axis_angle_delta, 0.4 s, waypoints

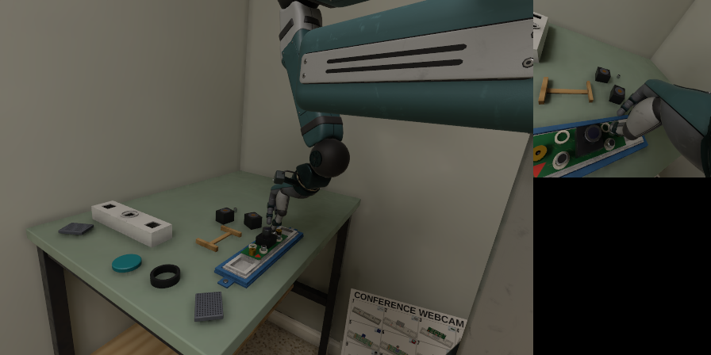R 386 18 850, 12 20 -97, 96 -29 6, 8, tips 15 30 124, 15 62 125, 6 44 75. Base. Camera -107 387 1133, 79 -55 -26, -55 -83 8

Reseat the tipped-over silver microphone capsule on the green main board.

position: 0.2 0.6 -0.1; rotation: 0.96 -0.28 0.05 0.8; gripper: 0.8; thumb: 0.0 -0.1 0.1; index: 0.0 0.1 0.0; middle: 0.0 0.0 0.0
base: 0.0 0.0 0.0
